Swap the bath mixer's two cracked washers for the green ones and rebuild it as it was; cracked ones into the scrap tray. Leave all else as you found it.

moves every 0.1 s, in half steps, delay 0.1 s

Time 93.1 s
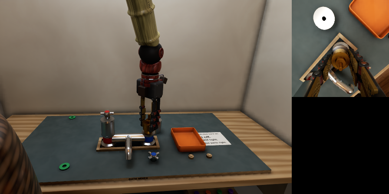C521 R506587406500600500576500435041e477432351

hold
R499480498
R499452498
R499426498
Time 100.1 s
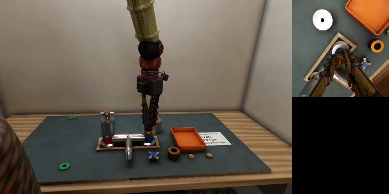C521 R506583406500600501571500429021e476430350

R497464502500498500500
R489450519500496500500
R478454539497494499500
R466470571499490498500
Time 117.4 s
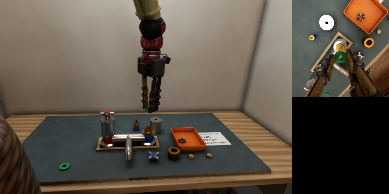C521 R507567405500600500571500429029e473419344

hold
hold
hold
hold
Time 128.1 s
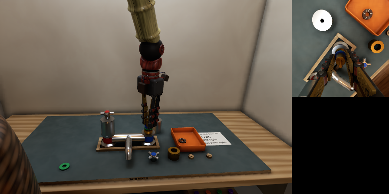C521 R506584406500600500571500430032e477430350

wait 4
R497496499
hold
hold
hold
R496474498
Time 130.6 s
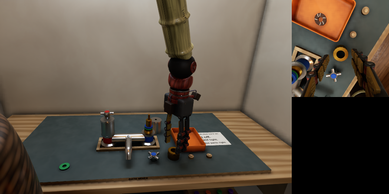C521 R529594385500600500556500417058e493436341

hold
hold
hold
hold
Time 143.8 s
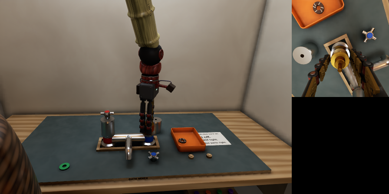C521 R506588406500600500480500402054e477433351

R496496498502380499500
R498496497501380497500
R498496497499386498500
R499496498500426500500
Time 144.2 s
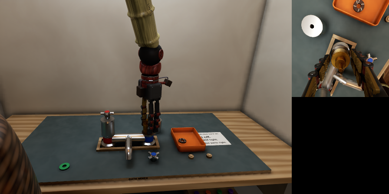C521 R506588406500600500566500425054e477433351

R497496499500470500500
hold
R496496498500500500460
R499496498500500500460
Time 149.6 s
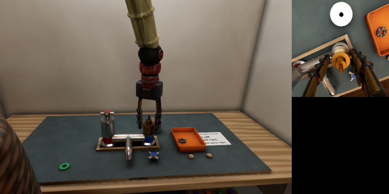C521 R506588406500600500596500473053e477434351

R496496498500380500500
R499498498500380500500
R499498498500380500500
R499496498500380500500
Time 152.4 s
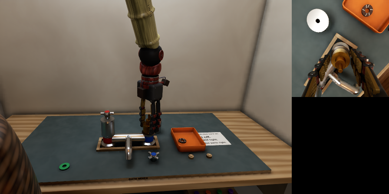C521 R506588406500600500572500430053e477434351

hold
R497496499500500500460
R497496499500502500460
R497496499500500500460
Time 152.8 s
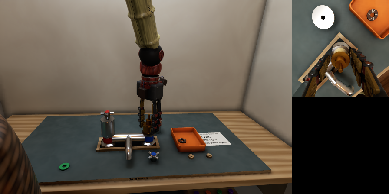C521 R506588406499600500576500435053e477434351

hold
hold
R499496498500502500460
R499496498500502500460
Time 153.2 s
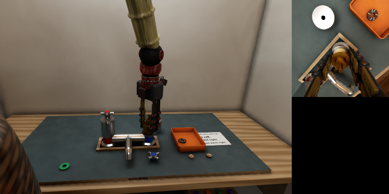C521 R506588406499600500576500435042e477434351

R497496499502500499490
R497496499501500497490
R497496499499500498490
R497496499500508500500
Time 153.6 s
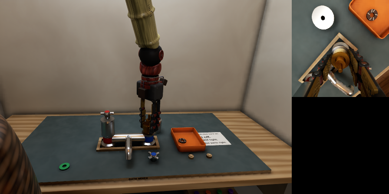C521 R506588406500600500576501435042e477434351

R497496499500546500500
R497496499500590500500
R497496499500614500500
R496496498498620501500
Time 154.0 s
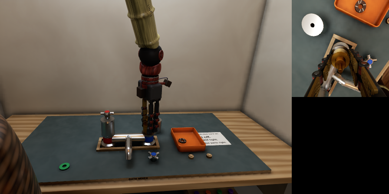C521 R506588406500600500544500410041e477434351

R498496497499620503500
R498496497499622503500
R498496497499622503500
R498496497499622503500
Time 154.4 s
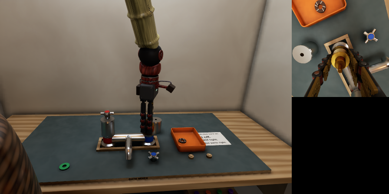C521 R506588406500600500463500407041e477434351

R497496495501620502500
R497496495501620502500
R497496495499622503500
R495496496499622503500
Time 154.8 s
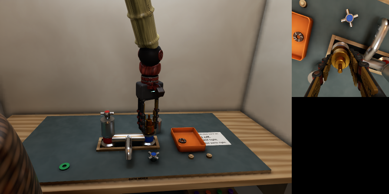C521 R506589406501600500406501465041e477434351

R495496496501622502500
R494496494502620503500
R494496494502620503500
R494496494502620503500
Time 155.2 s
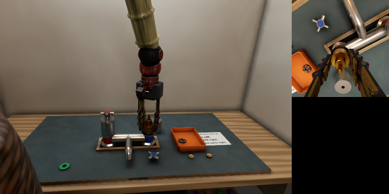C521 R507589406501600500416501555041e477434351

R493496497501622502500
R493496497501622502500
R493496497503622501500
R493496497504620502500
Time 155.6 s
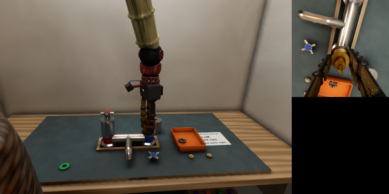C521 R507589406501600499475502597041e477434352

R493496497504620502500
R493496497503620501500
R493496497503622501500
R494496499504622499500
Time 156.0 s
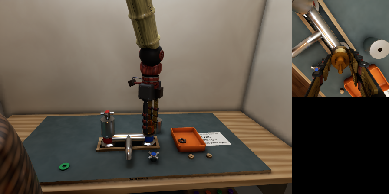C521 R507589406500600498555501584041e477434351

R494496499504622499500
R494496499503620498500
R494496499503620498500
R494496499503614498512
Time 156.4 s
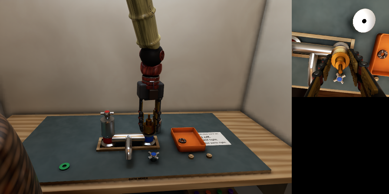C521 R506589406499600499599501515041e477434351

R494496499502576499500
hold
hold
R497496499501500497500
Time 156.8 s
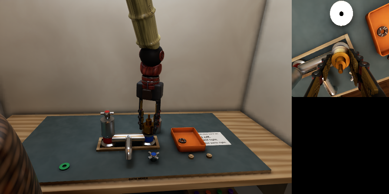C521 R506589406499600500596501472045e477434351

hold
hold
Re506502508
hold
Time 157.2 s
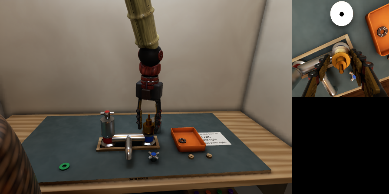C521 R506589406500600500596500471054e477434351

hold
hold
R498496497500454500500
R498496497500406500500
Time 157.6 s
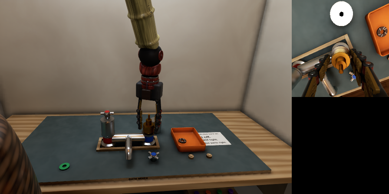C521 R506589406500600500596500473054e477434352

R498496497500380500500
R497496499502380499500
R497496499502380499500
R499496498499380498500
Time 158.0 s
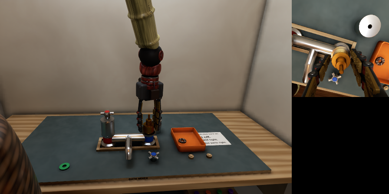C521 R506589406500600500586500551054e477434351

R498496497499378498500
R499496498500378500500
R498496497500380500500
R499496498500380500500
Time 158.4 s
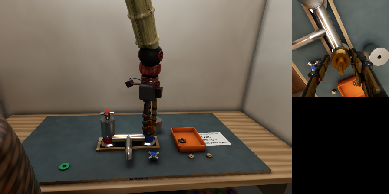C521 R506589406500600500520500598054e477434352

R498496497502380499500
R499496498502380499500
R499496498501380497500
R497496499499378498500
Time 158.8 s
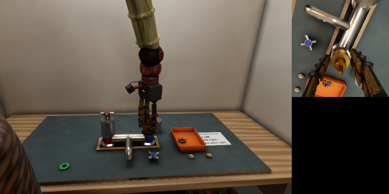C521 R506589406500600501441499581054e477434351

R496498498499378498500
R496496498500380500500
R498496497502380499500
R499496498502380499500
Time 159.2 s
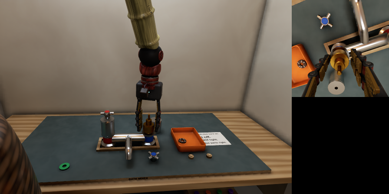C521 R506589406499600500400499510054e477434351

R499496498501380497500
R499496498499380498500
R497496499499380498500
R496498498499378498500
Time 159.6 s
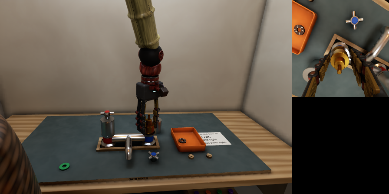C521 R506589406500600500426500433054e477434351

R499496498502378499500
R498496497502380499500
R499496498500380500500
R496496498499380498500
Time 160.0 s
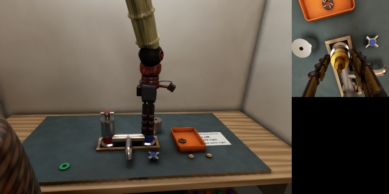C521 R506589406500600500511500401054e477434351

R497496499501380497500
R498496497502388499500
R498496497500426500500
R499496498500468500500
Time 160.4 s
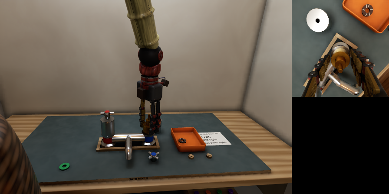C521 R506589406500600500572500430054e477434351

hold
R499496498500500500460
R498496497500502500460
R498496497500502500460
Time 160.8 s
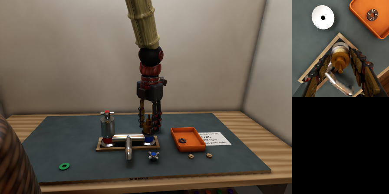C521 R506589406500600500576500435054e477434351

hold
R497496499500500500460
R499496498500500500460
R499496498500500500490
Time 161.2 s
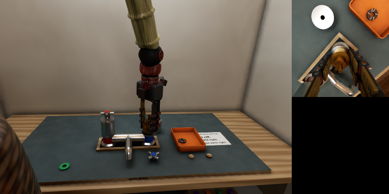C521 R506589406500600500576500435042e477434351

R499496498500500500490
R499496498500500500490
hold
R499496498502506499500
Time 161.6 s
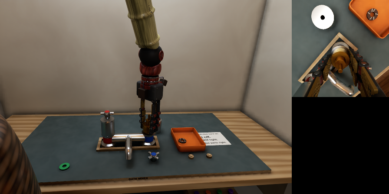C521 R506589406500600500576500435041e477434351

R499496498500546500500
R499496498500590500500
R499496498500616500500
R499496498500620500500
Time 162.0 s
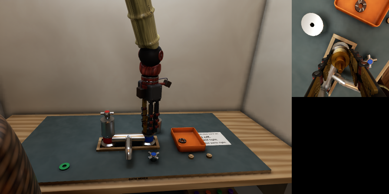C521 R506589406500600500544500410041e477434351

R499496498500620500500
R499496496501620502500
R499496496501622502500
R499496496501622502500
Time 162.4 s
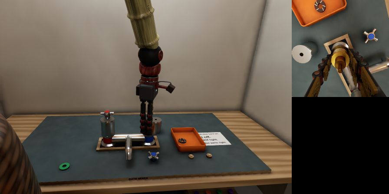C521 R506589406500600500464500407041e477434351

R498498494498622501500
R498498494500620500500
R498496494500620500500
R496498493501622502500
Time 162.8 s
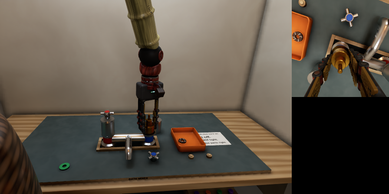C521 R506589406500600500406500465041e477434351

R496498493499622503500
R496496493499622503500
R496498493499620503500
R494498494499622503500
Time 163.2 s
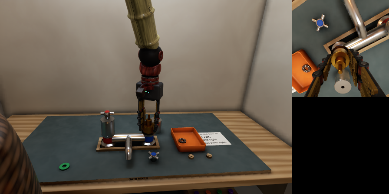C521 R507589406501600500411501546041e477434351

R493498493501622504500
R494498494502622503500
R492498496502620503500
R492498496501620502500
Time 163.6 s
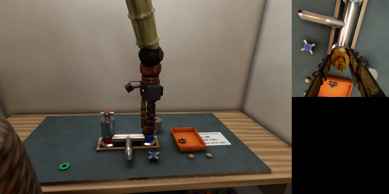C521 R507589406501600500475500597041e477434351

R492498496502620503500
R492498496504622502500
R492498498503622501500
R492496498503622501500
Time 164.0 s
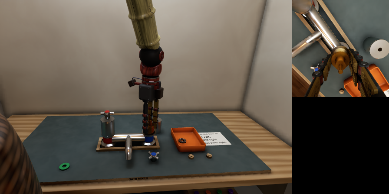C521 R507589405500600499555500583041e477434351

R493496500503620501500
R493496500503620501500
R494496499503620501500
R496496501503614501512
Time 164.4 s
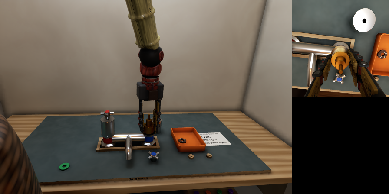C521 R506589405500600499599500515041e477434351

R496496501501576502500
hold
hold
hold
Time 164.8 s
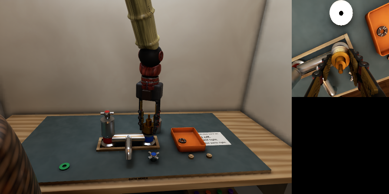C521 R506589406500600500596500472043e477434352

R498498497500500500500
R498498497
hold
hold
R499496498502456499500
